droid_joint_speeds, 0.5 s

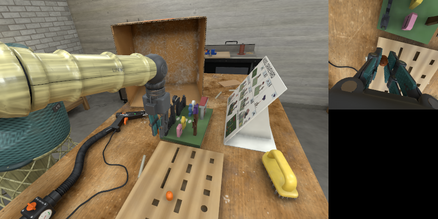R joints 122 47 59 112 -72 -77 -5, 685 -206 115, -1 0 -100, 88 -47 0, 17. Torso joints 588. Base. Camera 706 -678 479, 0 86 -51, 100 -5 -8

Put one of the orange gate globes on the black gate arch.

[-0.03, -0.41, 0.15, -0.32, 0.19, -0.04, 0.08, 0.92, 0.001, 0.000, 0.000, 0.000]
